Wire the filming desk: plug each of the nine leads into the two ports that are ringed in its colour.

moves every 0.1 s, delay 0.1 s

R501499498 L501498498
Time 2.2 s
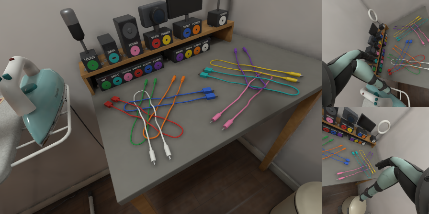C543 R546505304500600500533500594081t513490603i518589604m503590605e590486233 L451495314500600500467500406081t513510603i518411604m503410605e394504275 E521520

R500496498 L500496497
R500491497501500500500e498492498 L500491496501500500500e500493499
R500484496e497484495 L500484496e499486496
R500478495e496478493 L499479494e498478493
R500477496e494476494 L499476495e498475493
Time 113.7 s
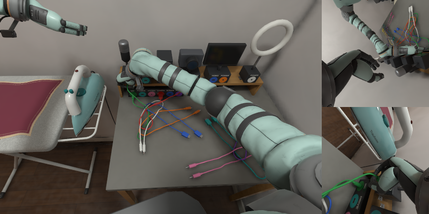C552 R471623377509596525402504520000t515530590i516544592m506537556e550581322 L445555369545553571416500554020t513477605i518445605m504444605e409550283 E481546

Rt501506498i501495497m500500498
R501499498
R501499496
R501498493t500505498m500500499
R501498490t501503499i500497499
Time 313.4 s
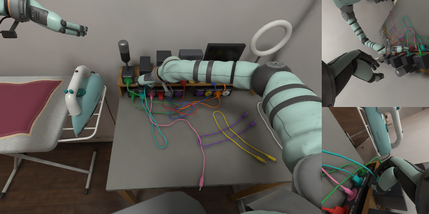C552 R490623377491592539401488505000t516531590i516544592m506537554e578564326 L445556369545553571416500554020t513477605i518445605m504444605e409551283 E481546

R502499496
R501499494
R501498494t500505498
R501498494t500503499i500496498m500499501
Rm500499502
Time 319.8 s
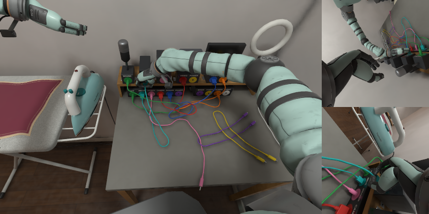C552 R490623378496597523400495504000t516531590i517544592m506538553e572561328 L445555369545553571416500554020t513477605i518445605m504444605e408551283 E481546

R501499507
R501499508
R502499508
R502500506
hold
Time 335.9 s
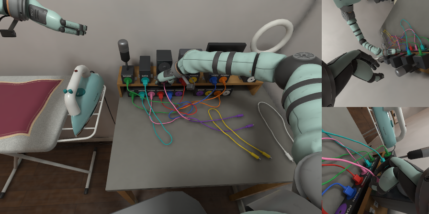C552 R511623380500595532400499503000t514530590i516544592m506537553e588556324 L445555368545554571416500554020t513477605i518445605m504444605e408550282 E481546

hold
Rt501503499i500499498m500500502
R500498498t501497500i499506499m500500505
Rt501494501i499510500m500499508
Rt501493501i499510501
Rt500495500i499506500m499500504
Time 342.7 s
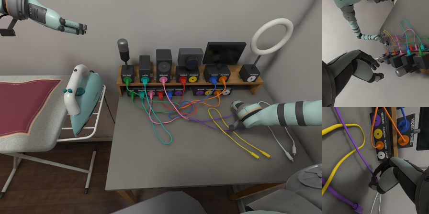C552 R601641358550585517480493598000t514530591i516545592m505537556e624552293 L445555368545553571416500554020t513477605i518445605m504444605e408550282 E481546

hold
Ri500497498m500500501
R500498499
hold
hold
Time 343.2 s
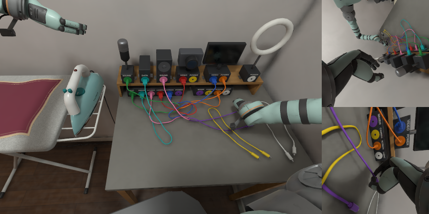C552 R601640358550585516480493598000t514530591i516545592m505536556e624551292 L445555368545554571416500554020t513477605i518445605m504444605e408550282 E481546

R494494500500497500500
R487488501500493501500
R477480502499486502500
R469473503498480502500
R464468504498477502500i501496498
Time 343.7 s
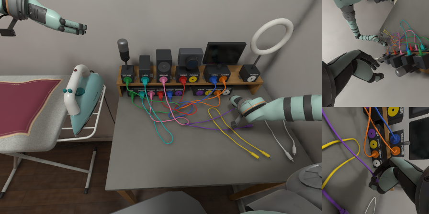C552 R591632360544586524461494592000t514530591i516545592m505536556e624546292 L445555368545554571416500554020t513477605i518445605m504444605e408550282 E481546

R461466505498476502500t501504498
R460466506497476502500t501505498i501495498m500501499
R458468507497476503500i501495497m500501498
R457470509497478502500e492491511
R456472510497479501500t501506497i501494496m500500498
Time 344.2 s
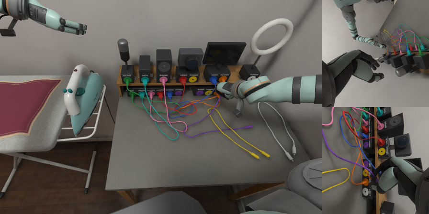C552 R566614365527589536424497564000t514530591i516545592m505537555e622538293 L445555369545553571416500554020t513477605i518445605m504444605e408551283 E481546

R456473510498479502500i501495497
R456476509498480502500t501505498
R455483507497480501500t500503499i500497499
R454493504497479500500m500500502
R454505501497479500500i500497498
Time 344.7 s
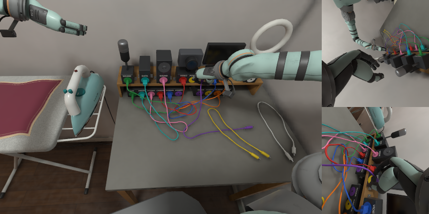C552 R544607369512592539406498534000t514530591i516545592m505537554e615538304 L445555369545554571416500554020t513477605i518445605m504444605e408550282 E481546

R454514499497479500500m500500502
R459519499498480500500t501504498i501496497
R465522499498482500500
R479526501499487499500t501505498i500495497m500500499
R492528504500492500500i500494497
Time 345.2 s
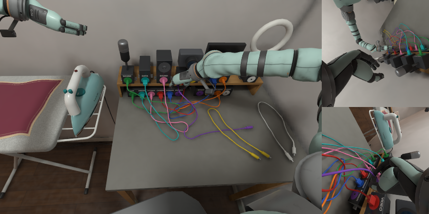C552 R524619370500593536400499501000t514530591i516545592m505537556e602548316 L445555368545554571416500554020t513477605i518445605m504444605e408550282 E481546

R503531505500495500500t501506497i501494497m500500498
R509532506500497500500
R510530506500498500500m500501498
R509527506e493522500
R509523505
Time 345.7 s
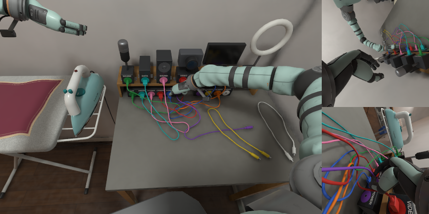C552 R527636374497594535400499495000t514530590i516545592m505538553e599562317 L445555369545554571416500554020t513477605i518445605m504444605e408551282 E481546

R508519503501499499500
R507515502t501504499i500496498m500499501
R506511502500500500500t501503499i500497498m500499502
R505507501m500499503
R503505500
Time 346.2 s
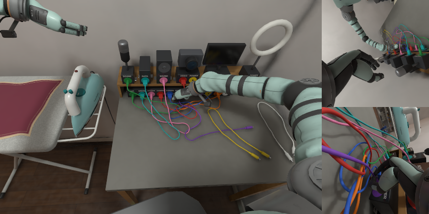C552 R532645376497594535400499495000t514530591i516545592m505537555e598569316 L445556369545554571416500554020t513477605i518445605m504444605e408551282 E481546

R501502500m500500502
hold
hold
R500499500504502500500
R500500503507504500500
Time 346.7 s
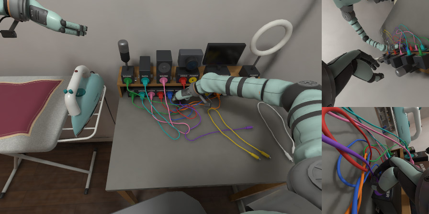C552 R532646377498592539400499497000t514530591i516545592m505537556e598569315 L445556369545553571416500554020t513477605i518445605m504444605e408551282 E481546

R500501505506503500500
R500500505503502500500i501496498
R500500504
R499500503t501504498
Rt501505498i501495497m500500499
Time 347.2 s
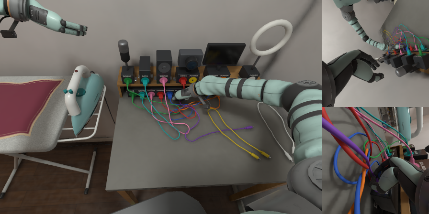C552 R532646380499591542400499499000t515530590i516545592m505537556e597570316 L445555369545553571416500554020t513477605i518445605m504444605e408551283 E481546

R500499501m500500498
Rt500506498i500494497
Rm500501498
Ri501494497
R500498502
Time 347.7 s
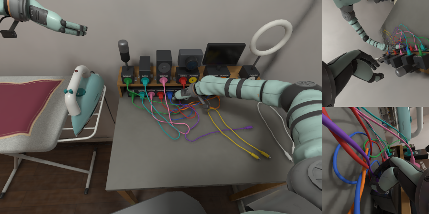C552 R532647380499591542400500499000t515531590i516545592m505538554e597570316 L445555369545553571416500554020t513477605i518445605m504444605e408551283 E481546

R500498504m500500499
R500499506
R500499508
R500499509
R500499509
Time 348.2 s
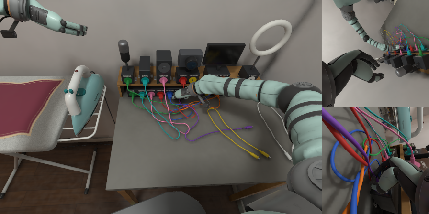C552 R532647383499591542400500499000t515531590i516545592m505538553e596572317 L445555369545553571416500554020t513477605i518445605m504444605e408551284 E481546

hold
hold
hold
R501498503
R500498501
R500499498
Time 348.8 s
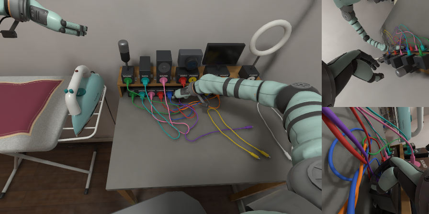C552 R532647382499590543400499499000t515530590i516545592m505538553e596571317 L445556369545553571416500554020t513477605i518445605m504444605e409550283 E481546

R500499496
hold
hold
Rt501506497
R500498498t501503498i500498498m500500502
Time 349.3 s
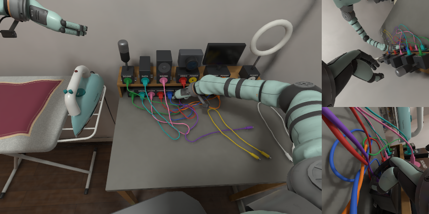C552 R532647381499591542400499499000t514531590i516545592m505538553e597571316 L445555369545553571416500554020t513477605i518445605m504444605e408551282 E481546

Rt501497500i500505499m500500504
Rt501493500i499510499m500498507
Rt501493501i499510500m500499507
Rt500494500i499506500
Rt500495500m500500503
hold
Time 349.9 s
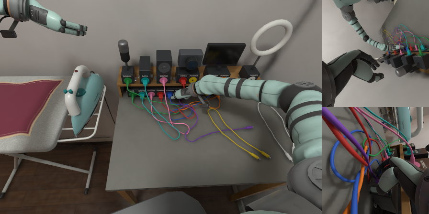C552 R532647381499591542400499499010t514524590i515555591m505536561e597571316 L445555369545553571416500554020t513477605i518445605m504444605e408551282 E481546

R499497498m500500501
R499493496t501499501
R499487494500501500500e503487502
R498478486501502500500t501500501e507472504
R497469478501504500500t500502500
